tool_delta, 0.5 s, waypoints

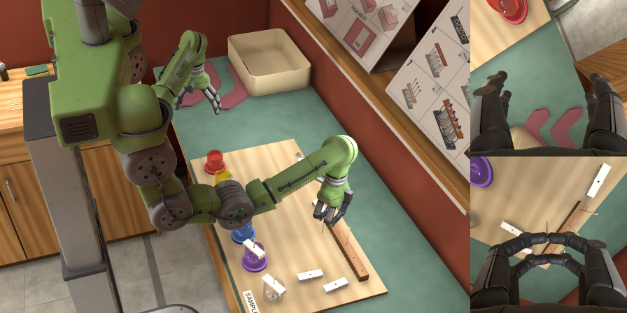R 253 1150 1067, 1 100 0, 64 -1 76, 0, tips 19 -8 130, 18 6 130, -18 5 129, -18 -6 129. L -152 1139 1611, 0 100 0, -97 0 22, 126, tips 18 74 147, 18 -74 146, -18 -74 147, -18 74 147. Base. Camera 1301, -1 65 76, 100 2 0

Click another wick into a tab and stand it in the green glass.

R700482490501501487501t500508495i501487492m500488492r500512492 L500500500500500500500t500500500i500500500m500500500r500500500 B500500500
